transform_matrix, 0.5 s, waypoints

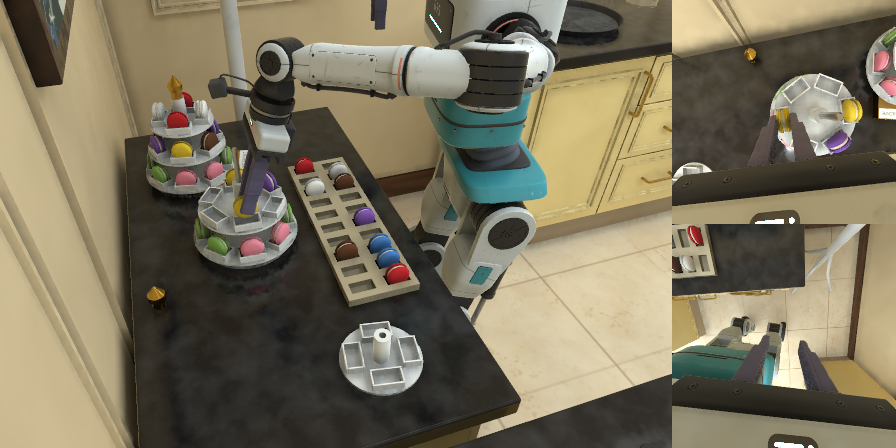R 240 -179 249, 0 0 -100, 0 -100 0, 50. L 553 362 135, 31 6 -95, 18 -98 -1, 21. Base. Camera 472 1120 707, -7 -76 -64, -99 10 -1
right matrix: 1.000 0.000 0.001 0.240 0.000 -1.000 0.003 -0.179 0.001 -0.003 -1.000 0.249; gripper: 0.050
left matrix: 0.935 0.181 0.306 0.553 0.170 -0.983 0.062 0.362 0.312 -0.006 -0.950 0.135; gripper: 0.021
base: 0.000 0.000 0.000

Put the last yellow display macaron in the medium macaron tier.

left matrix: 0.937 0.174 0.304 0.553 0.166 -0.985 0.051 0.363 0.308 0.003 -0.951 0.115; gripper: 0.031
